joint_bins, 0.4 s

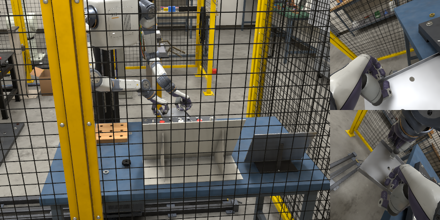R joints 37 16 -96 93 11 -45 31, 347 96 3, 13 -6 -99, 39 92 0, 6, tips 17 32 106, 18 62 108, 6 44 74, -10 41 65, -21 40 59. L joints -15 17 -25 105 -31 -75 108, 389 243 2, 26 -11 -96, -39 -92 0, 6, tips 18 -32 107, 18 -62 108, 6 -43 74, -10 -41 66, -21 -40 59. Torso joints 880. Base. Camera 1787 -1134 910, -68 60 -42, 66 75 0

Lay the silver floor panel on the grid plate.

104 116 123 133 69 93 139 15 128 128 128 128 128 128 128 128 128 128 127 128 128 128 129 114 133 130 134 125 133 134 14 128 128 128 128 128 128 128 128 128 128 128 128 128 129 128 128 128 128 128
